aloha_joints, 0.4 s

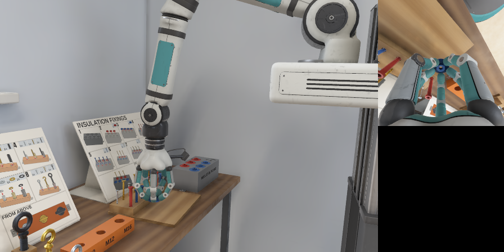R joints -3 60 108 -1 11 -74, 508 25 70, 1 0 -100, 21 98 0, 25, tips 0 -20 145, 21 -7 146, 12 16 145, -12 17 145, -21 -8 146. Torso joints 864. Base. Camera 99 858 432, 34 -93 -15, -94 -35 3
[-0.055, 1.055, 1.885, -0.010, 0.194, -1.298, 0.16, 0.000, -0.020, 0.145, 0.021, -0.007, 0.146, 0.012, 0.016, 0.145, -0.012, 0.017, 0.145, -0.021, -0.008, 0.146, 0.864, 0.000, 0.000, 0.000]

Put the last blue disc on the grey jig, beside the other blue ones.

[0.085, 0.912, 1.980, -0.002, 0.246, -1.446, 0.06, 0.000, -0.018, 0.144, 0.016, -0.005, 0.143, 0.009, 0.013, 0.143, -0.010, 0.014, 0.143, -0.015, -0.005, 0.143, 0.864, 0.000, 0.000, 0.001]
